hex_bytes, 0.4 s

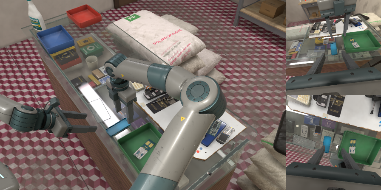R -106 816 679, 0 100 0, 65 0 -76, 70. L -244 796 627, 59 67 45, 60 0 -80, 70. Camera 934, -3 72 70, 100 4 0

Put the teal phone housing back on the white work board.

7AD6B8A468078058587387FC7FA7FD800800800741
